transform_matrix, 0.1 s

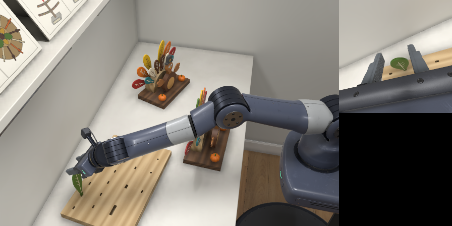R 843 248 192, 76 -10 -64, -15 -99 -2, 47. Base. Camera 367 882 1096, 18 -71 -68, -97 -24 0
matrix: 0.635 -0.151 0.758 0.843 -0.113 -0.988 -0.103 0.248 0.765 -0.020 -0.644 0.192; gripper: 0.047
base: 0.000 0.000 0.000

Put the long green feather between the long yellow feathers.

matrix: 0.636 -0.136 0.760 0.844 -0.089 -0.991 -0.103 0.252 0.766 -0.002 -0.642 0.190
